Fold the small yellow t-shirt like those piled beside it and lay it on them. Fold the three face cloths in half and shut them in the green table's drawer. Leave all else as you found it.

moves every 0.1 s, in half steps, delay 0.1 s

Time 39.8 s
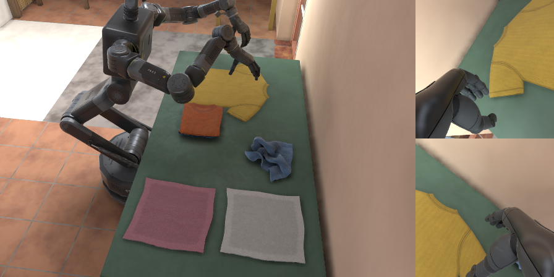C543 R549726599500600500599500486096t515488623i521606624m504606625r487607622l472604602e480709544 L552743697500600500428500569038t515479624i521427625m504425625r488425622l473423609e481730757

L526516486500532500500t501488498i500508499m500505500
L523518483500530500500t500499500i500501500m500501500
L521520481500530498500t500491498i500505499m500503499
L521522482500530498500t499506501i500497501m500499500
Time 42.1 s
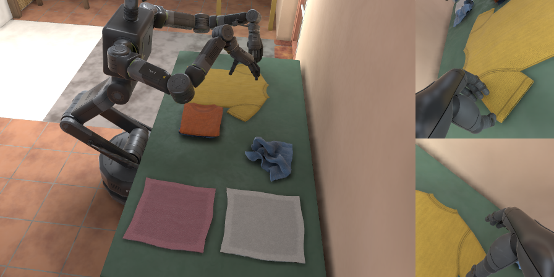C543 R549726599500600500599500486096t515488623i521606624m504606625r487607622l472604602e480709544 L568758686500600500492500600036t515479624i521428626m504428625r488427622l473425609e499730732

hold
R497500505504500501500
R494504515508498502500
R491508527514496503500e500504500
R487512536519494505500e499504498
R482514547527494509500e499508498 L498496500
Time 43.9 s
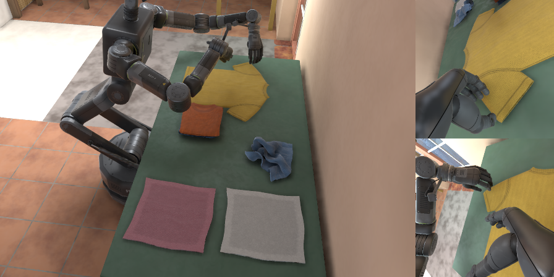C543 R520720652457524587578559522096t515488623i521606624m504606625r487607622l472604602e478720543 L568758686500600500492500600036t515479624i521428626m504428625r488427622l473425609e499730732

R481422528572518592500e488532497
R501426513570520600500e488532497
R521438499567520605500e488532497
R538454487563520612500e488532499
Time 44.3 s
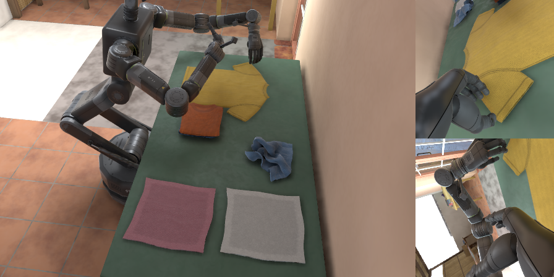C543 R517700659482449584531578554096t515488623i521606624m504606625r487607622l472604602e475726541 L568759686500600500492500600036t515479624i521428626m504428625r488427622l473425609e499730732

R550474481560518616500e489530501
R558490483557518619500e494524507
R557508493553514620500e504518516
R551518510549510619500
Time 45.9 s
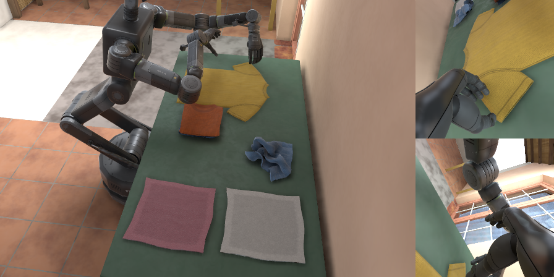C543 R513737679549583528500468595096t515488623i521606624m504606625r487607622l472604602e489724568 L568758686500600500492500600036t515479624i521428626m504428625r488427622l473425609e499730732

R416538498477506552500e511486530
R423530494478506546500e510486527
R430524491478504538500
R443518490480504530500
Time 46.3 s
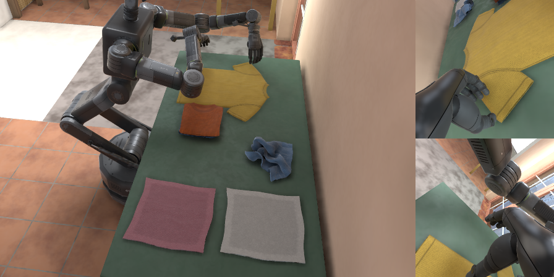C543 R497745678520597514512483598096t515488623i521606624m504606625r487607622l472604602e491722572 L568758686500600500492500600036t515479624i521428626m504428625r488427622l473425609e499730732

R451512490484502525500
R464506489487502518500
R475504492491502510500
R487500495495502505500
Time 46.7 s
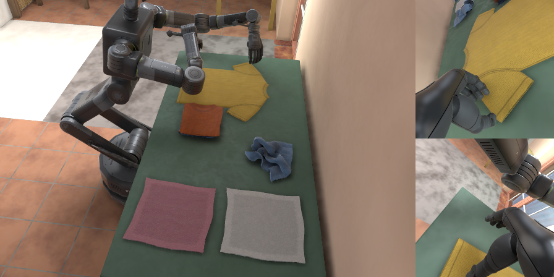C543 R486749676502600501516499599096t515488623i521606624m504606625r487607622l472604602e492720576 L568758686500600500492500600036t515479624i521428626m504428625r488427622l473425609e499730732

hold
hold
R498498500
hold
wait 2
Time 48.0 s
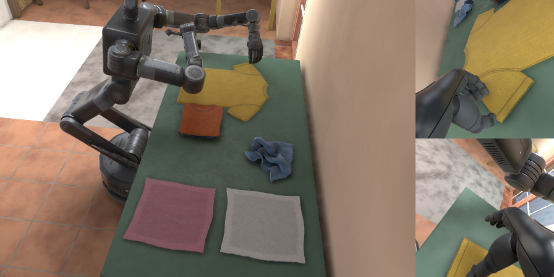C543 R485749675500600500516500599096t515488623i521606624m504606625r487607622l472604602e492720576 L568758686500600500492500600036t515479624i521428626m504428625r488427622l473425609e499730732

R497514497t500511501i500488501m500488500r500488500l500492504 L496502499
R499514498t500515501i500486501m500488500r500488500l501492504 L499502498
R497514497t500513500i500488500m500488500r500488500l501492504
R497514497t500512500i500489500m500488500r500488500l500493503 L499502498
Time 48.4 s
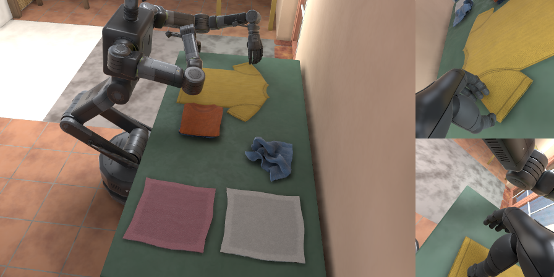C543 R485752675500600500516500599076t515501624i521591626m504594625r488594622l472596607e491722575 L568759686500600500492500600036t515479624i521428626m504428625r488427622l473425609e499730732

R497514497t500513500i500489500m500488500r500488500l500491502 L496502499
R499514498t500514500i500489500m500488500r500488500l500488501 L496502499
R499514498t500511500i500489500m500488500r500489500l500488500 L496500499
R497512497502500500500t500510499i500495499m500497499r500494500l500492500 L497500497
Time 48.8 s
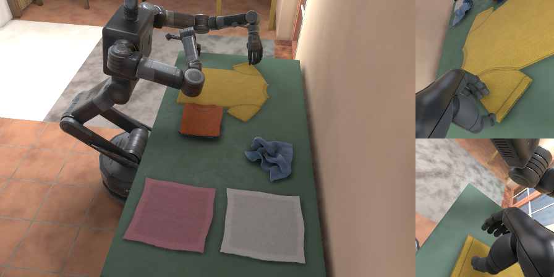C543 R485755675500600500516500599050t515515624i521579626m504581625r488580622l473585609e491723575 L568760686500600500492500600036t515479624i521428626m504428625r488427622l473425609e498731733

R497512497t500498500i500498500m500499500r500499500l500499500 L497502497
R499514498t500498500i500499500m500499500r500498500l500497500 L499502498
R499514498t501513497i500490498m500494499l500497500 L498502500
R499514498t500501500i500498500m500498500l500499500 L498502500
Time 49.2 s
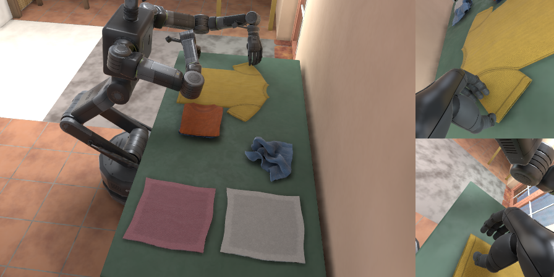C543 R484758675500600500516500599040t515520624i521574625m504576625r488575622l472578609e490726574 L567761686500600500492500600036t515479624i521428626m504428625r488427622l473425609e498731733

R497512497t500506499i500497500m500498500l500499500 L496502499
R497512497t499494502i500505501m500501501 L497502497
R497510497t500496501
R499508498 L498500500
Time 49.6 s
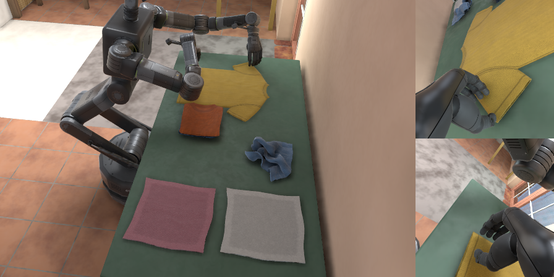C543 R484761674500600500516500599032t515524624i521571625m504572625r488573622l472575609e489728573 L567762686500600500492500600036t515479624i521428626m504428625r488427622l473425609e498732733

R498504500 L498502500
R498504500
R498504500 L497500497
R498504500 L497500497
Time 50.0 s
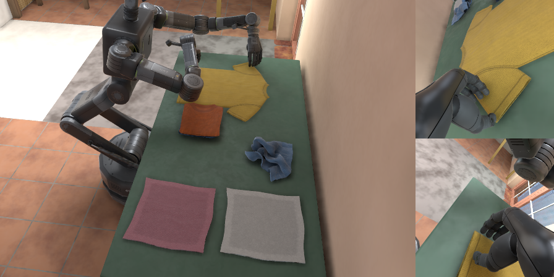C543 R484762674500600500516500599036t515521624i521573625m504573625r488573622l472575609e489729573 L567763686500600500492500600036t515479624i521428626m504428625r488427622l473425609e498732733

hold
L498498500
R499498498
hold
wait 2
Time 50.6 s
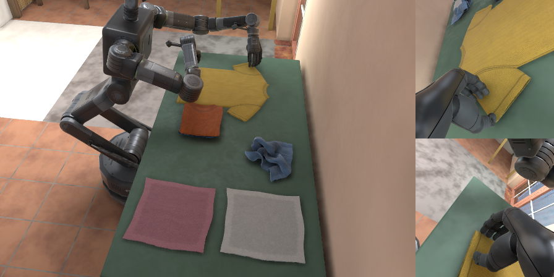C543 R484763674500600500516500599036t515521624i521573625m504573625r488573622l472575609e489729573 L567763686500600500492500600036t515479624i521428626m504428625r488427622l473425609e498732733

hold
L497496497
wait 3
R498500500 L498498500
R498502500 L498502500
R496504499 L498504500
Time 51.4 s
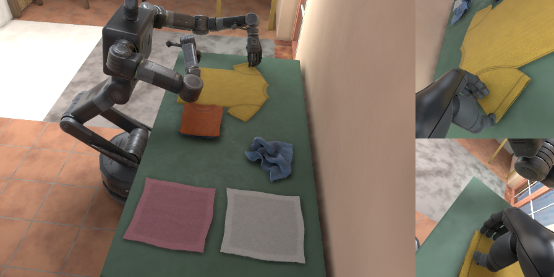C543 R484764674500600500516500599036t515521624i521573625m504573625r488573622l472575609e489729573 L567763686500600500492500600036t515479624i521428626m504428625r488427622l473425609e498732733

R497506497 L499504498
R499506498 L497504497
R499506498 L497504497
R498506500 L498504500
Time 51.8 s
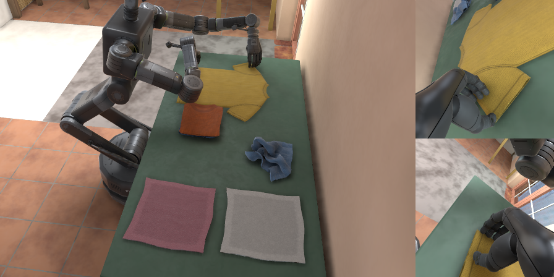C543 R484765674500600500516500599036t515521624i521573625m504573625r488573622l472575609e488730573 L567765686500600500492500600036t515479624i521428626m504428625r488427622l473425609e497733733

R498506500 L498504500
R498506500 L499506498
L498506500
L498506500500500502500
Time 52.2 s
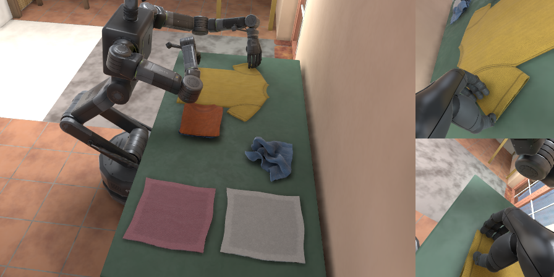C543 R484765674500600500516500599037t515521624i521573625m504573625r488573622l472575609e488730573 L567765686500600500492500600036t515479624i521428625m504428625r488427622l473425609e497733732

R499504498
hold
L498506500m500500501
Rm500499500 Lt501500500
Rt500501500
hold
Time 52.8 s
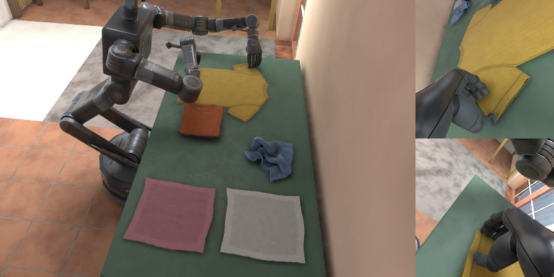C543 R484765674500600500516500599036t515521624i521573625m504572625r488573622l472575609e488730573 L567765686500600499492501600036t515479624i521428625m504428625r488427622l473425609e497733732

Rt500503500i500498500m500497500r500497500l500497500 Lt500497500i500503500m500503500r500503500l500503500
R497504495t500505500i500495500m500495500r500495500l500495500 L499506498t500495500i500505500m500505500r500505500l500505500
R498504493m500495500r500495500l500495500 L497506495i500505500m500505500r500505500l500505500
R498504493t500505500i500495500m500495500r500495500l500495500 L498506493t500495500i500506500m500505500r500505500l500505500
R498504493t500505500i500495500m500495500r500495500l500495500 Lt500496500i500506500m500505500r500505500l500505500
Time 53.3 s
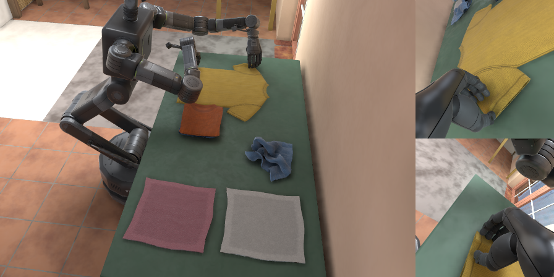C543 R484765674500600500516500599028t515524624i521568625m504567625r488567622l472570609e488730573 L567765685500600499492501600027t515474624i521432626m504433625r488433622l472431609e498734732

R498504493i500495500m500495500r500495500l500495500 L499504496t500496500i500506500m500505500r500505500l500505500
R498504493t500505500i500495500m500495500r500495500l500495500 L499504496t500496500i500506500m500505500r500505500l500505500
R498504493t500505500i500495500m500495500r500495500l500495500 L498506493t500496500i500506500m500505500r500505500l500505500
R498504491t500505500i500495500m500495500r500495500l500494500 L497506495t500495500i500506500m500505500r500505500l500505500
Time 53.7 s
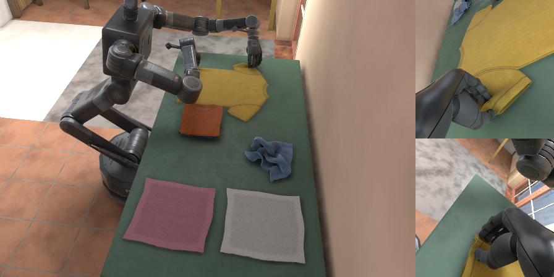C543 R484765673500600500516500599019t515528624i521562625m504561626r488562622l472564609e488730572 L567765684500600499492501600017t515471624i521438626m504438625r488438622l472436609e498733731

R498504491t500505500i500495500m500494500r500495500l501494500 L499506496t500495500i500507500m500505500r500505500l500505500
R498504493t500505500i500495500m500494500r500495500l501494500 L499506496t500495500i500507500m500505500r500505500l500505500
R498504493t500505500i500495500m500494500r500494500l500494500 L499506496t500495500i500507499m500505500r500505500l500505500
R498504493t500505500i500494500m500494500r500494500l500495500 L499506498t500495500i500508499m500505500r500505500l500505500
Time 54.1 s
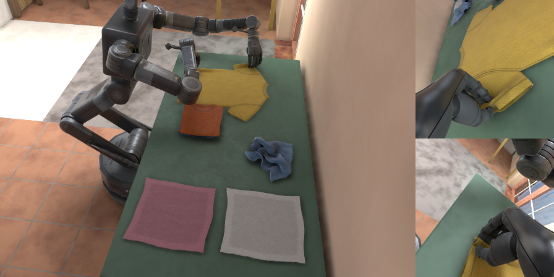C543 R484765671500600500516500599006t515533625i521556626m504554626r488555622l472556609e488730570 L567765682500600499492501600005t515465625i521446626m504445626r488445622l472443609e498733730

Rt500506500i500494500m500494500r500494500l500495500 Lt500494500i500507499m500505500r500505500l500505500
R499506498t500506500i500493499m500494499r500494500l500495500 L498504500t500493500i500506499m500505500r500505500l500506500
R499506498i500494498 Lt500497499m500506499r500505500
Rt502521492i499488495m501493496 L498506500t500487496i499507497m500503498
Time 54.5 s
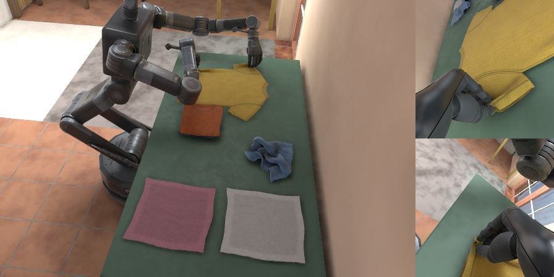C543 R484765671500600501516499599001t515535626i521551626m504550627r487548622l472550610e488730570 L568765682500600499492501600000t515464626i522449626m504449626r488451622l472449609e498733730

Rt504538481i497480490m501488493 Lt503469487i498517493m500508496
R499504498t507550469i496473485m502484490 Lt506455475i496525487m501511493
R499504498t507550470m500484491 Lt507452470i497529485m501513493
Lt508452470i499530484
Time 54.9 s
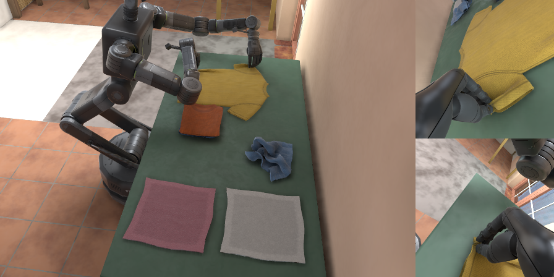C543 R484765671500600500516500599000t515536625i522550626m504549626r487547622l472549609e488730570 L568765682500600500492500600000t515462625i521448626m505450625r488453622l472451609e498733730

Ri496473485
Li496529484
Ri496472485 Lm498513492
hold
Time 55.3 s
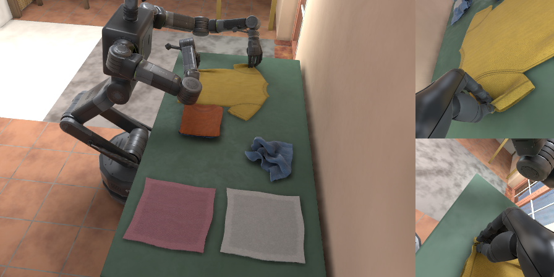C543 R484765671500600501516499599000t515536625i522551626m504549626r487547622l472549609e488731570 L568765682500600499491500600000t516461625i522448626m507449626r488453622l472451609e498733730

hold
Rt507549470 Li496530484
hold
L497504497
R497498495 L496494493
R498492493 L495484486
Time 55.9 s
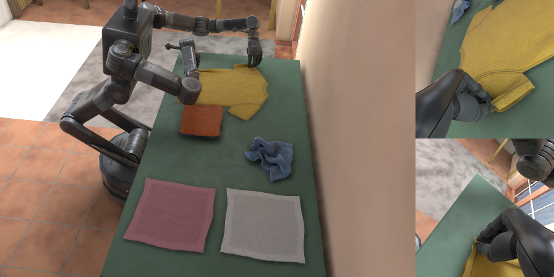C543 R484765671500600501516499599000t515536625i521550626m504549626r487547622l472549609e488730570 L568765682500600499491500600000t516460625i522447626m503452624r488453622l472451609e498733730

R498488493 L495474480
R498484493 L495468478502500499500
R496482491 L494466476
R497484489502498499500 L493464469
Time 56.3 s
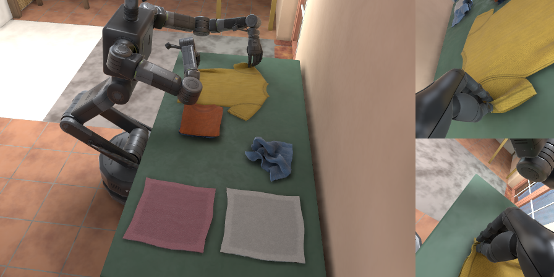C543 R484763670500600500516500599000t515537625i521550626m504549626r487547622l472549609e488729569 L567761679500600501491499600000t516460625i522447627m503452624r488453622l472451609e500732729

R497484487504498499500 L492462465
R497486487506500499500 L494460466
R497486487 L494462468
R497486489504500499500 L492460465
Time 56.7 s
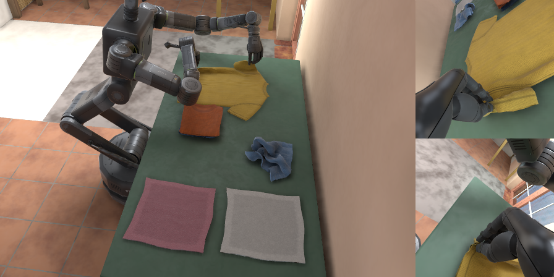C543 R484761668500600503516497599000t515537625i521550626m504549626r488547622l472549609e487729566 L566755673500600501491499600000t516460625i522447627m503452624r488453622l472451609e501730727

R495486486506500499500 L492462459
R496488483506500499500 L493460455
R495488480506500499500 L492460449
R496488483509500498500 L492462451
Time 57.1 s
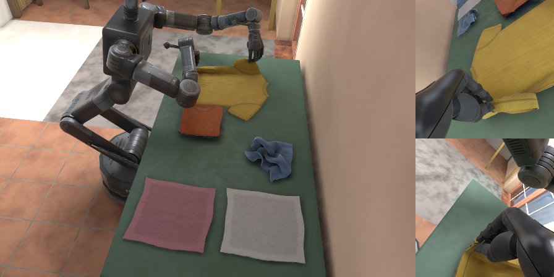C543 R483758666501600507516493599000t515537625i521550626m504549626r488547622l472549609e486729562 L565747665500600501492499600000t516460625i522447627m503452624r488453622l472451609e504727722

R496490484 L492474457502500500500
R498494485504500499500 L494486466504500499500
R497496487504500499500 L494492468506500499500
R497498489506500499500 L495492472508500500500
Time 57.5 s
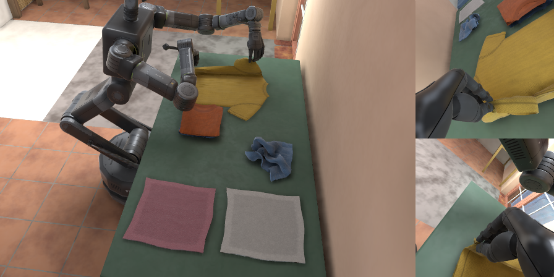C543 R483756662502599511516489598000t515537625i521550626m504549626r488547622l472549609e483730557 L564742656500600503492497600000t516460625i522447627m503452624r488453622l472451609e506723716

L495494480
R497498497
hold
R498498500
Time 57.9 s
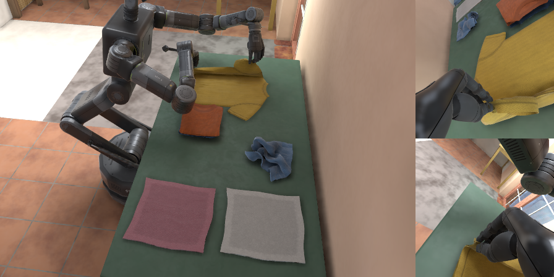C543 R483756661502599514516486598000t515537625i521550626m504549626r488547622l472549609e482731555 L563741653500600506491494599000t516460625i522447627m503452624r488453622l472451609e507722714

hold
hold
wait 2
L499498498
R498496493504500499500 L496500483504502501500
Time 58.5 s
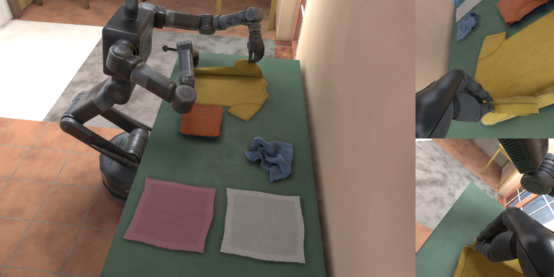C543 R483756661502599514516486598000t515537625i521550626m504549626r488547622l472549609e482731555 L564741653500600506491494599000t516460625i522447627m503452624r488453622l472451609e507722714

R496496484509500498500 L496500468508504500500
R495494478513500497500 L494500459512506501500
R495496478513500497500 L494502459512506501500
R496498483513500499500 L493508461510504500500
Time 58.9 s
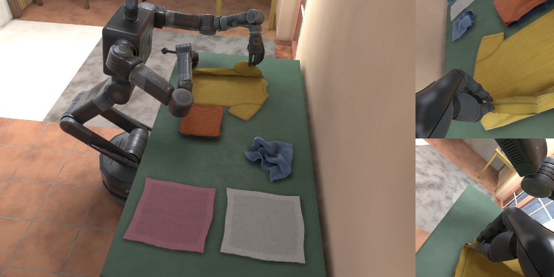C543 R482755658504598521515479596000t515537625i521550626m504549626r488547622l472549609e478733549 L563742646499599513495487599000t516460625i522447627m503452624r488453622l472451609e508719706

R496502484511500499500 L494516466508504500500
R496504483509500498500 L494520468508504500500
R496506483509500498500 L494522468508504500500
R496506483511500499500 L494520466509502498500
